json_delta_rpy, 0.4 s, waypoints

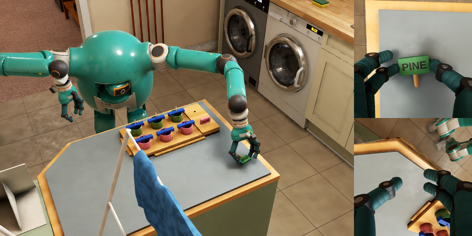R 379 -154 149, -6 6 -100, -86 50 9, 31, tips 0 -25 146, 12 24 147, -12 23 147. L 620 522 49, 26 15 -95, 35 -94 -6, 49, tips 0 33 146, 12 -37 146, -12 -28 148. Base. Camera 1677 145 1120, -78 8 -62, 12 99 -2

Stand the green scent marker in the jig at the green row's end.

{"right": {"position": {"x": 0.2, "y": 0.0, "z": -0.2}, "thumb": {"thumb_x": 0.0, "thumb_y": -0.6, "thumb_z": 0.2}, "index": {"index_x": 0.0, "index_y": 0.2, "index_z": 0.0}, "middle": {"middle_x": 0.0, "middle_y": 0.2, "middle_z": 0.0}}, "left": {"position": {"x": -60.7, "y": -98.4, "z": 2.5}, "rotation": {"roll": 0.1, "pitch": 0.9, "yaw": 26.1}, "grip": 0.27, "thumb": {"thumb_x": 0.0, "thumb_y": -2.7, "thumb_z": -0.5}, "index": {"index_x": 0.0, "index_y": 0.3, "index_z": 0.0}, "middle": {"middle_x": 0.0, "middle_y": 4.0, "middle_z": -0.6}}}
